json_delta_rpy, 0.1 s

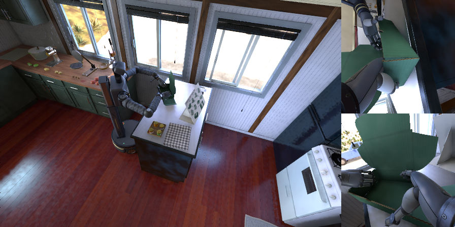R 562 -37 73, 5 76 -64, 99 4 12, 96, tips 15 -24 116, 21 118 117, 4 118 118, -13 120 114, -30 119 90. L 613 154 31, 70 1 -71, -3 100 -1, 4, tips 2 -38 121, 21 -57 123, 4 -58 123, -13 -59 121, -28 -60 109. Base. Camera 194 -1512 1327, 20 65 -73, 97 -25 4

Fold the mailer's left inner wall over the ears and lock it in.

{"left": {"rotation": {"roll": 0.1, "pitch": 0.0, "yaw": 0.0}, "grip": 0.00}}
